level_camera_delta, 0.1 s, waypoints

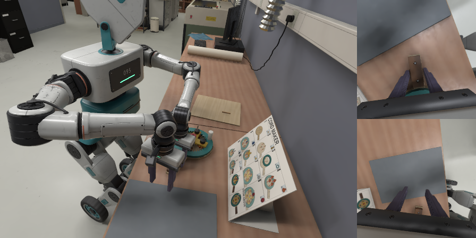R -14 589 430, 0 100 0, -89 0 46, 60. L 45 692 622, 0 100 -1, -89 0 46, 48. Base. Camera 730, 5 59 81, 100 -8 0

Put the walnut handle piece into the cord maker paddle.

R499501501500499500500 L500439500500500500522 B500500500
